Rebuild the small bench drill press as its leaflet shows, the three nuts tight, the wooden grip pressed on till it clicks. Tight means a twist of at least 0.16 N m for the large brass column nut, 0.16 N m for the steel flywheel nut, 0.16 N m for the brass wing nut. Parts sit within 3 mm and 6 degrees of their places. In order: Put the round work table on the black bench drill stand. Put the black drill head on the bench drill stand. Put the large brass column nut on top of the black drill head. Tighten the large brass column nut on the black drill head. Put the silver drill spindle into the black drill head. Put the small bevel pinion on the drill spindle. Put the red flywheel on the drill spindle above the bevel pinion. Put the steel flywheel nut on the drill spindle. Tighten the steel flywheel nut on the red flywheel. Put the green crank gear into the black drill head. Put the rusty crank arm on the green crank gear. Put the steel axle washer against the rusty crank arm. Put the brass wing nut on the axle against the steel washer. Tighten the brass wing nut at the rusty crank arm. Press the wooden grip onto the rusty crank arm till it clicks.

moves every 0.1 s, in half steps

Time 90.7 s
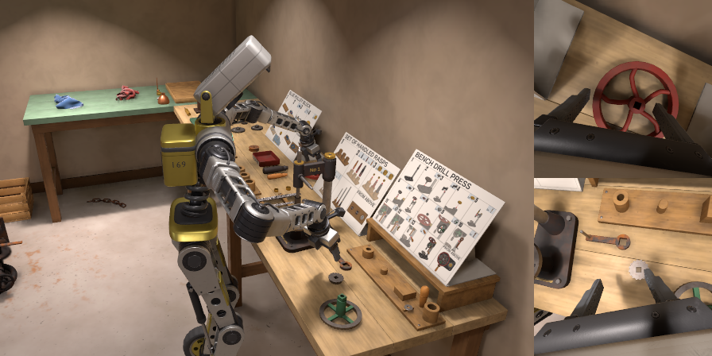C526 R559729574531590530565503424072e499654505 L567740784531594518550500413109e489661747

R532576475498536494500
R522558488500530494500
R516534496500520496500
R508512500
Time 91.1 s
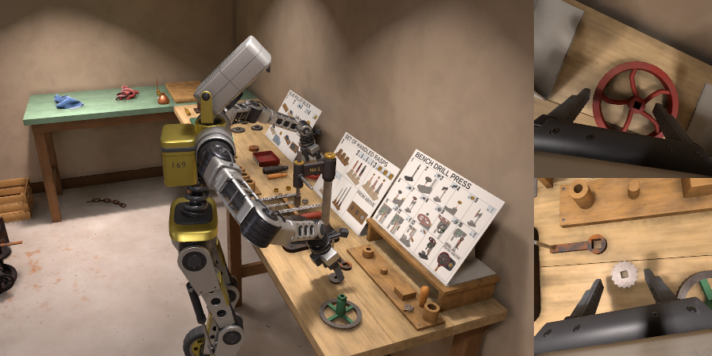C526 R564742570540589522547501412072e503659508 L567740784531594518550500413109e489661747

R502502500
hold
hold
R504512502
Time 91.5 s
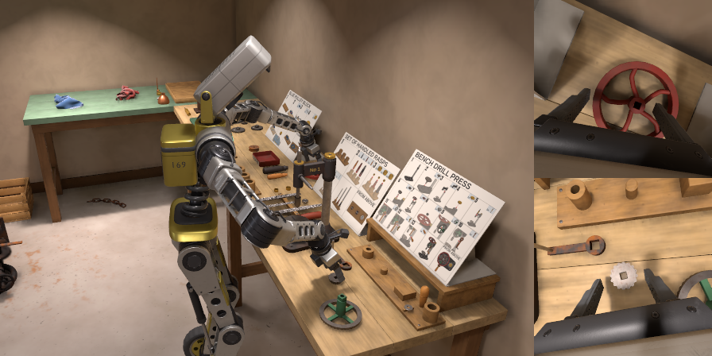C526 R564742570540589521546500411072e504660508 L567740784531594518550500413109e489661747

R508524502498502500500
R508530504
R508528504500500500500
R504518502
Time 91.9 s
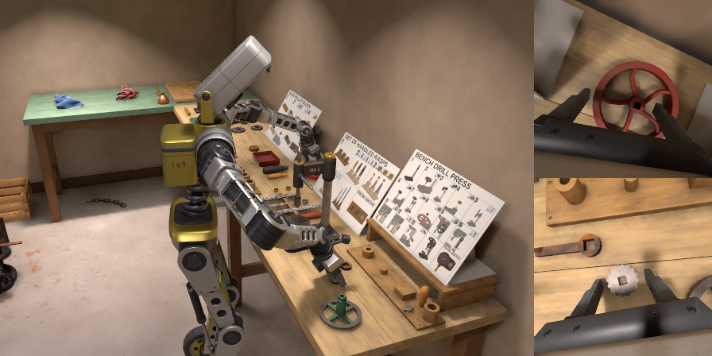C526 R566749571540589520546500411072e506663510 L567741784531594518550500413109e489661747

R502506502500500500460
R500500500500500500460
R500500500500500500460
R500500500500500500460
R500500500500500500490
R500500500500500500490
R500500500500500500490
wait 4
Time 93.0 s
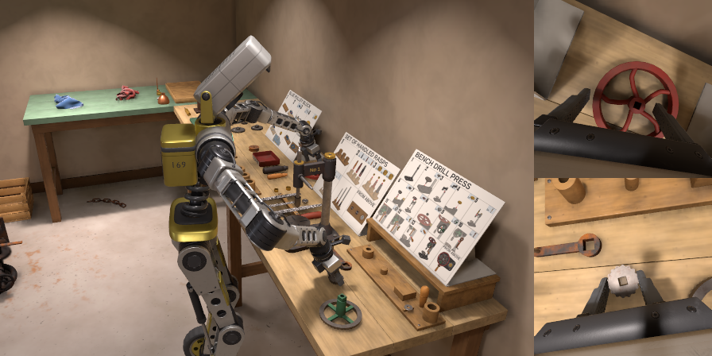C526 R566749571540589520546500411048e507663510 L567741784531594518550500413109e489661747

R500482500
R500462500500498500500
R498440504498486500500
R494426508494474504500
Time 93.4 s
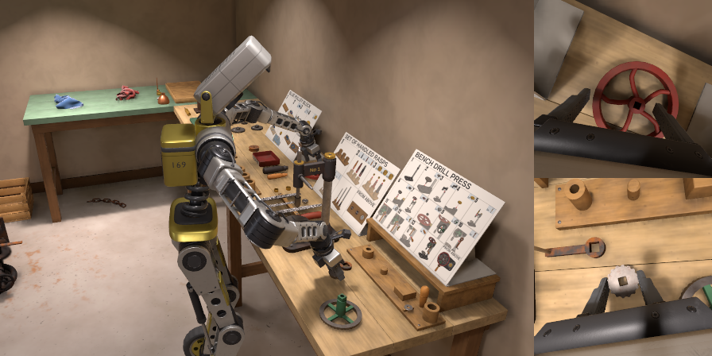C526 R566742571539590521549499413048e505660509 L567741784531594518550500413109e489661747

R492408514494468506500e494460490
R490396520494464506500e494458490
R486390528496462504500
R483388532496462504500
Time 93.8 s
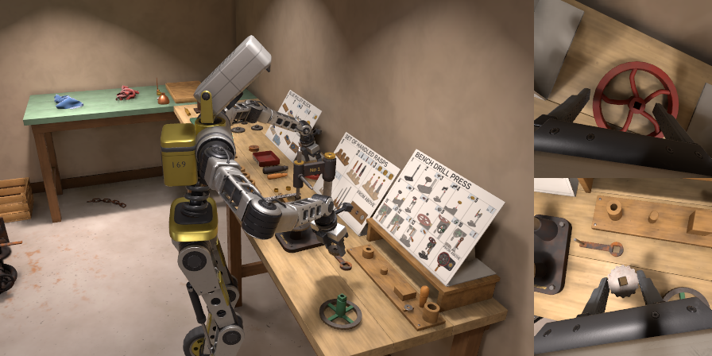C526 R564720575529592526570498429048e503652507 L567740784531594518550500413109e489661747

R481388536496464504500
R481388540498466504500
R479390544500466502500
R477392548500468502500
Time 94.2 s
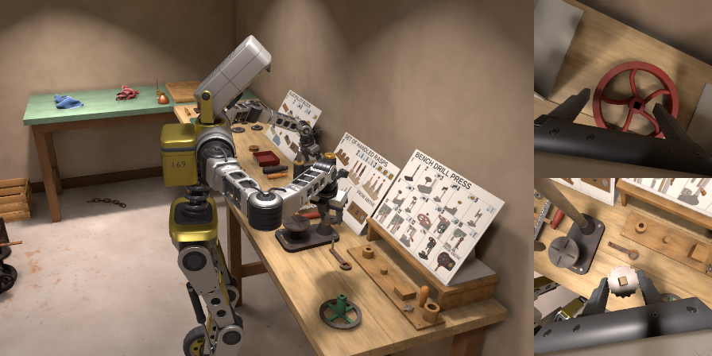C526 R559696584519593531586499450048e506647508 L567741784531594518550500413109e489661747

R473394552500468502500e536464525
R471396557500468502500 Le502494500
R469398561500468502500
R467404565502468502500
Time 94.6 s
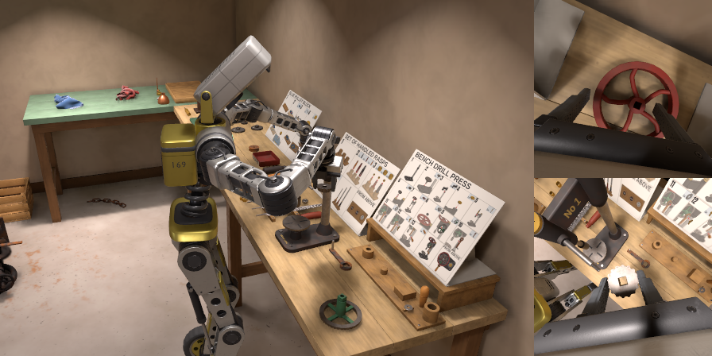C526 R553673596510593535596500472048e515638514 L567740784531593518550500413109e489660747

R465412571504466500500
R461416577504466500500
R457424583506466500500
R454436589506464500500
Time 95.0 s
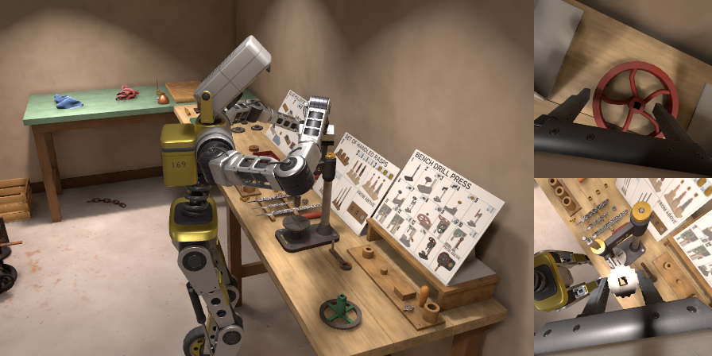C526 R544654612500592539600500498048e526630527 L567741784531594518550500413109e490660747

R453456587508464500500
R457476579508466500500
R469500557508470500500
R481514536508476500500
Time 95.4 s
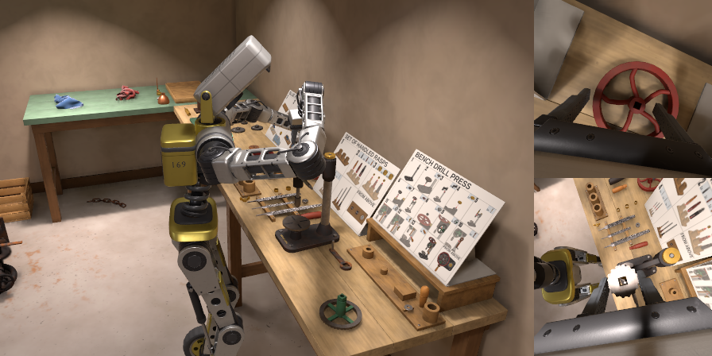C526 R535649629490590542597500524048e533627540 L567741784531594518550500414109e490660747

R492512516506486500500
R498504504
hold
hold
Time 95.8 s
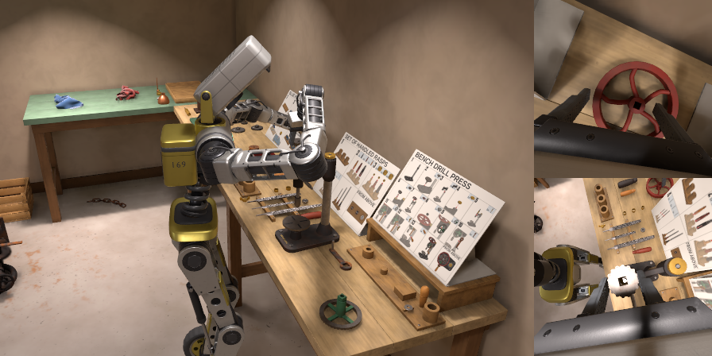C526 R534651631487589543595499530048e534629541 L567740784531594518550500413109e490660747

R502516498
R504530498500502500500
R504532498
R500524500
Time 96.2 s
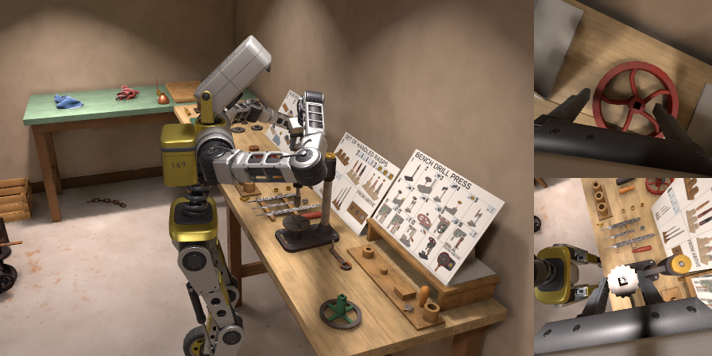C526 R535656631488589544596499529048e535631540 L567741784531594518550500413109e489660747

R500514500
hold
hold
hold
R500510500
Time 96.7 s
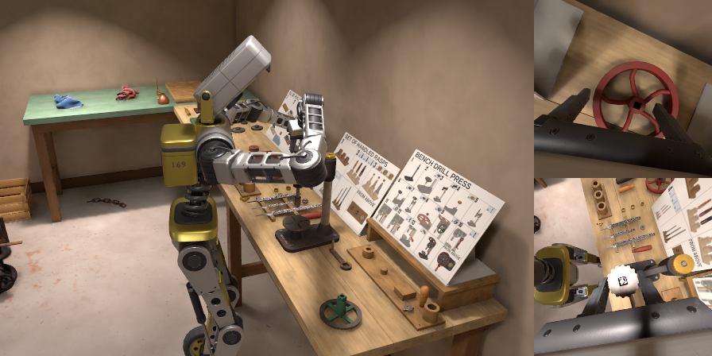C526 R535658631488589544596499529048e535632539 L567741784531594518550500413109e489660747

R500522500
R500532500e498508494
R500536500
R500530500
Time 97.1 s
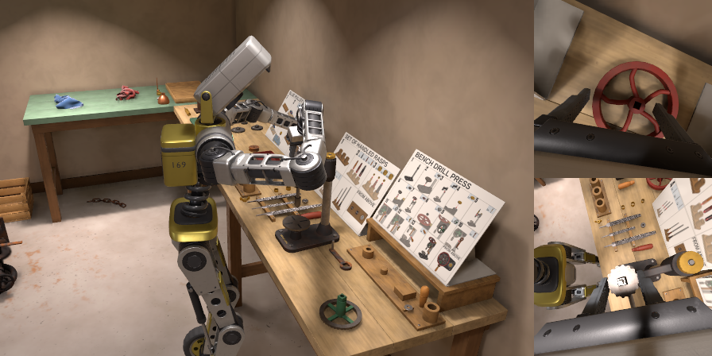C526 R535664631488589544596499529048e534634538 L567741784531594518550500413109e489660747

R500522498
R500510500
hold
R500502500
hold
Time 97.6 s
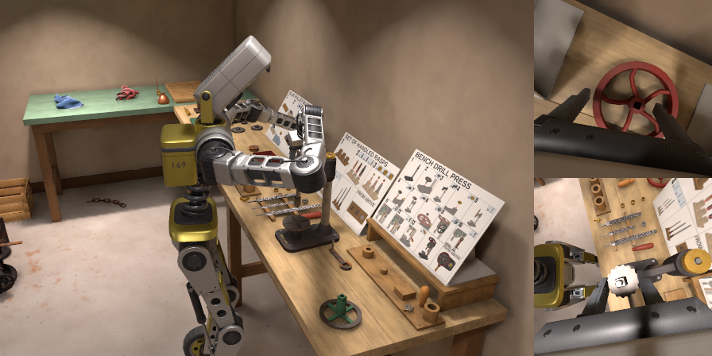C526 R535667631488589544596499529048e534636538 L567740784531594518550500413109e489660747

R500502500500500500524
hold
hold
hold
R500498498 L500502500
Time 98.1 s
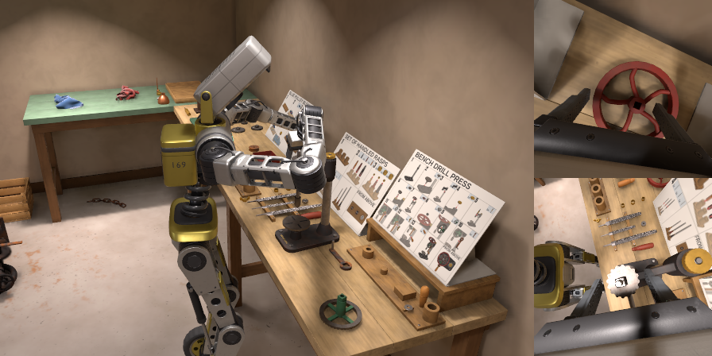C526 R535667631488589544596499529072e534636538 L567741784531594518550500413109e489660747

R502484494 L498512498502500498500
R504466490 L498524498
R510454482500508498500 L498530500
R519452468502516498500 L500528498
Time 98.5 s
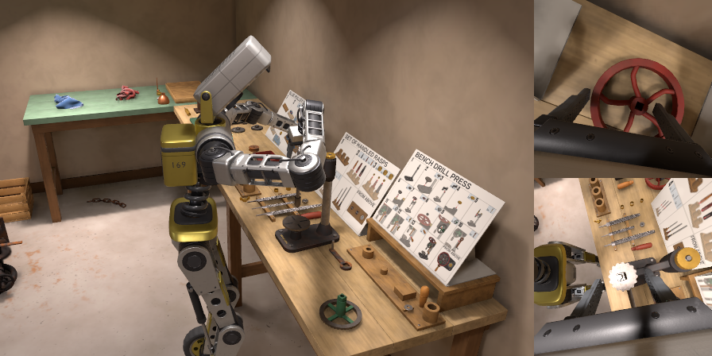C526 R536661629489589544596498527072e533634536 L567745783531593518550500413109e490663746

R539470443504526498500 L500518500
R557496423506532498500 L500506500500498500460
R567520415506532500500 L500500500500498500460
R567534417506530500500 L500500498500500500490
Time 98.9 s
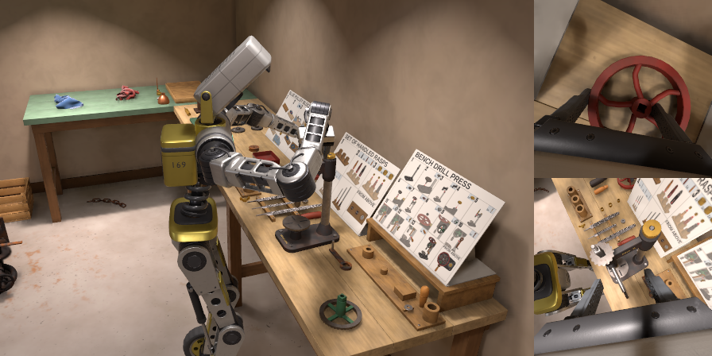C526 R547659614500587549600497505072e524636523 L567747783531593519551500414105e491664745

R567540419506528498500e445528441 L500500500500502500490
R565544419506528498500e445522449 L500500500500500500490
R565546419508526500500
R565546419508526500500
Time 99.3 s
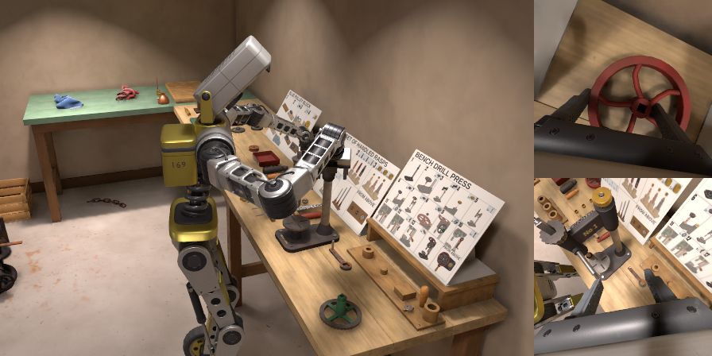C526 R561668596511584552599497484072e513642512 L567747783531593518551500414105e491664745

R567546419508526500500
R565544421508524500500
R557540429508522500500
R549532437508520500500
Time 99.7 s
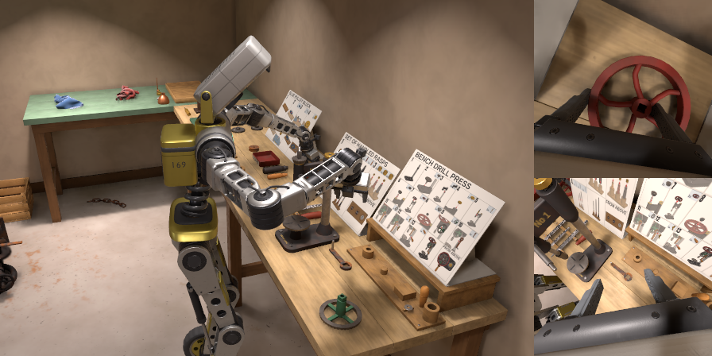C526 R575678579521581555594499466072e506647508 L567747783531593518551500414105e491664745

R537522451506516500500
R527516468504512498500
R514508484502506498500
hold
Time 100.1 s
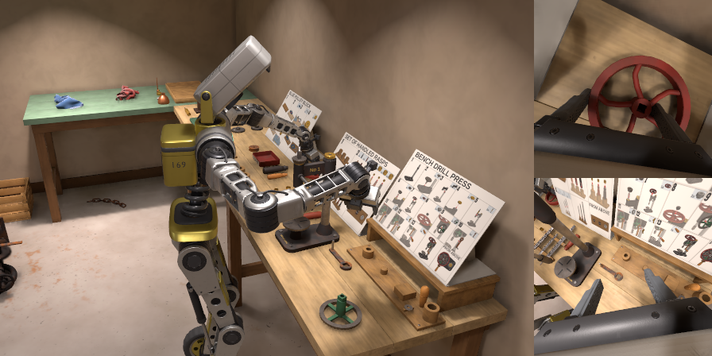C526 R581682571526579556591500458072e504648507 L567747783531593518551500414105e491664745

hold
hold
L500480500
L498458498500504500500
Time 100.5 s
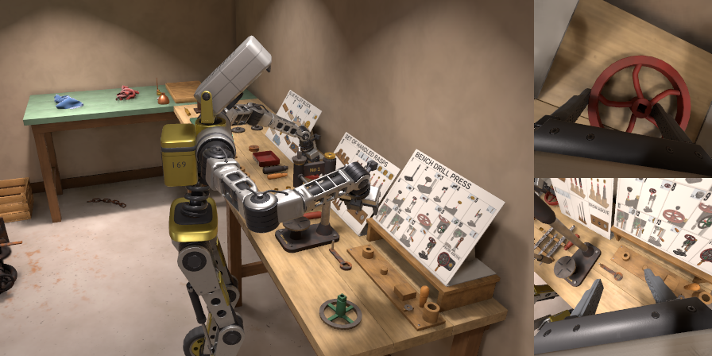C526 R581682571526579556591500458072e504648506 L566746783530593519550501414105e490663746

L498432494500514500500
L488412482498524504500
R500500498 L477404464498534504500
L469402447498540506500
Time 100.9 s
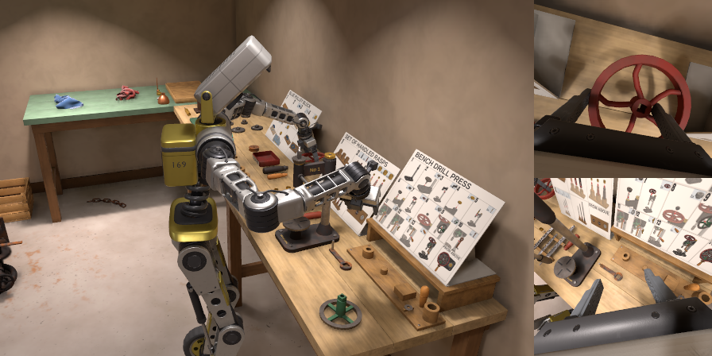C526 R581681571526579556591499458072e504648507 L562729778530595512531503405104e482654752

L465404433498540506500
L465402423496538504500
L467404415496536504500
L468408409496534502500
